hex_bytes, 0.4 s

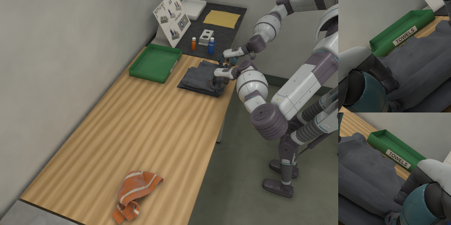R 350 1075 1501, -21 98 6, -94 -22 28, 2, tips 24 47 152, 24 71 154, 6 68 154. L 280 1076 1323, -18 98 11, 86 21 -47, 4, tips 20 -47 152, 32 -71 155, 5 -70 154. Base. Camera 1136, 0 70 71, 100 0 0

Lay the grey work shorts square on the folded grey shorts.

8007D57F782A7F37FCEEF7D66068A87F998F8777FB95F84B80B82C7F87C48007FBEA67DB9F68A580B64C8788006B2843800800800
